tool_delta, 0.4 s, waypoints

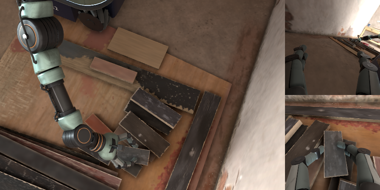R 1 1035 147, 72 68 -12, -20 3 -98, 38, tips 0 -29 144, 12 18 143, -12 35 147. L 237 958 1007, 22 7 -97, -92 -32 -23, 126, tips 0 75 145, 12 -74 147, -12 -74 147. Camera 1085, 3 94 33, 100 -3 0

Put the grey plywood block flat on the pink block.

R522494479500499499482t500518495i500495500m500477495 L500500500500500500500
